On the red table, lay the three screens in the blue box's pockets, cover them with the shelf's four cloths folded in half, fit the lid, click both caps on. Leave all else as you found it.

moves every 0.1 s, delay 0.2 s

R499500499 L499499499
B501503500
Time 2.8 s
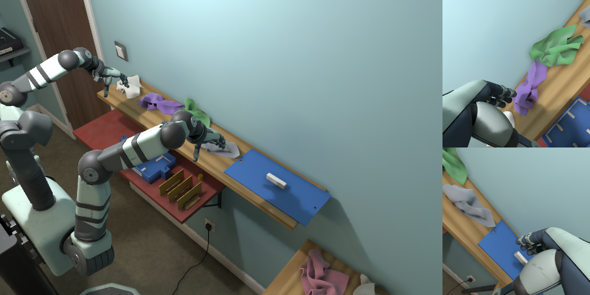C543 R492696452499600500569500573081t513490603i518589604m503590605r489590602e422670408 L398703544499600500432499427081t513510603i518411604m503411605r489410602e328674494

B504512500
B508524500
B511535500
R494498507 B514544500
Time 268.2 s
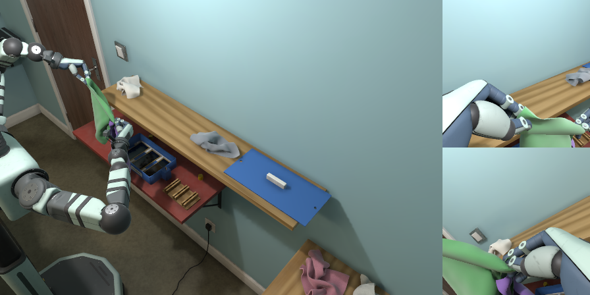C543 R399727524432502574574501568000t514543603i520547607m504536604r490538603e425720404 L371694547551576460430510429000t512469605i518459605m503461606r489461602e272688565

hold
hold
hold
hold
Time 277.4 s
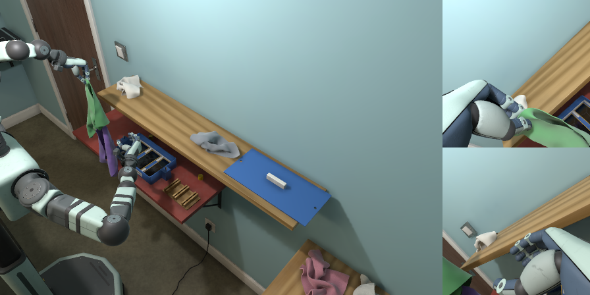C543 R405743518432502573573500568040t513513604i518566605m503565605r489565602e424728399 L370694548518598498434510425000t512469605i518459605m503461605r489461602e281663535

hold
hold
hold
hold
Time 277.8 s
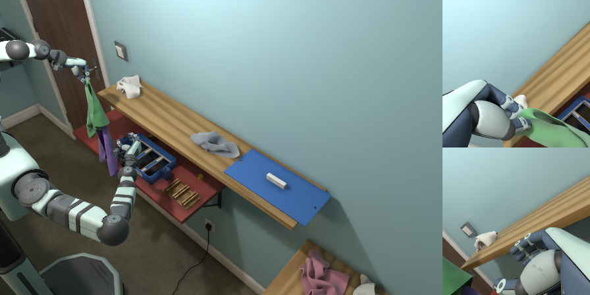C543 R405743518432502573573500568040t513513604i518566605m503565605r489565602e424728399 L370694548518598498434510425000t512469605i518459605m503461605r489461602e281663535

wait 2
Rt500501500i500498500m500498500r500498500
R497500500m500499500r500497500 L498500500
R496501502500501500500t500509499i500495499m500498499r500497500 L497501501500497500500
R495501503500502500500t500501500i500499500m500499500 L496502501500495500500
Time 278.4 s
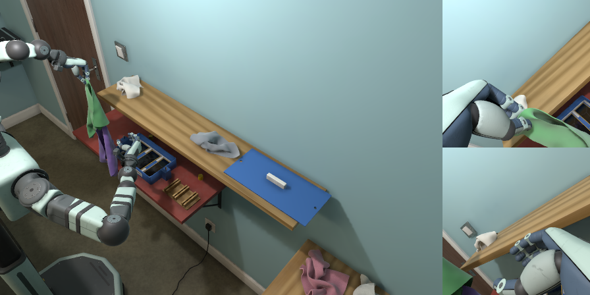C543 R405743518432502573573500568038t513514604i517565605m503564605r489565602e424728399 L370694548518598498434510425000t512469605i518459605m503461605r489461602e281663535

R493503505500503500500 L496504502500493500500e501497493
R491504507500503500500t501510499i500494500m500496500 L495506503500490500500e501496489
R489504508500504499500t500500501i500499500m500499500 L494507503500489500500e503496490
R489505508500504500500t500505500i500497500m500498500 L494508503500488500500
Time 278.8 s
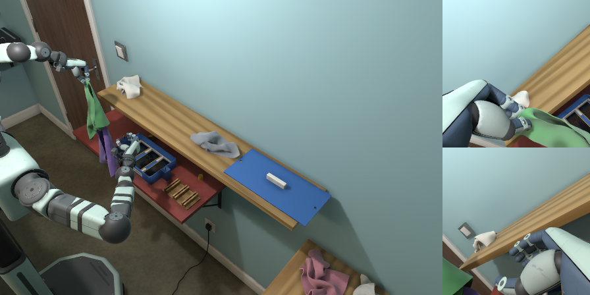C543 R403745520434502575575500566034t513516604i517563605m503563605r489562602e425728401 L369695549518598499441510420000t512469605i518459605m503461605r489461602e282662534

R489505509500504500500t499495500i500502500m500501500 L494508503501487500500e505496490
R489505509500504500500t499497500 L494507503501488500500e504495486
R489505508500504500500 L494507503500488500500e505496487
R489505508500504500500 L494507503500488500500e506497487
